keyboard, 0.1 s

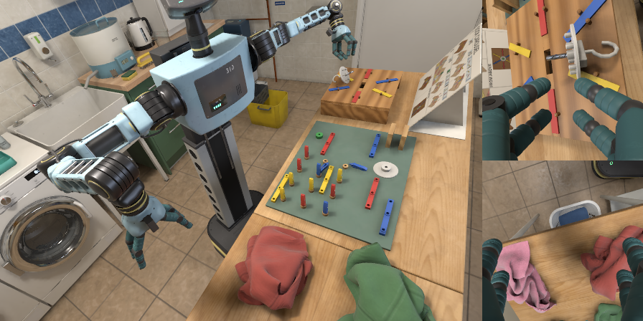R -292 517 324, 0 100 0, 73 0 69, 112, tips 19 -66 131, 19 66 131, -19 66 131, -19 -66 131. L 394 590 1251, 17 76 -63, -62 58 53, 22, tips 19 19 131, 19 -19 131, -19 -19 131, -19 19 131. Base. Camera 776, -13 68 72, 98 19 0

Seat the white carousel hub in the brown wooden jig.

L> d1 r3 s4 i3 e7 l5
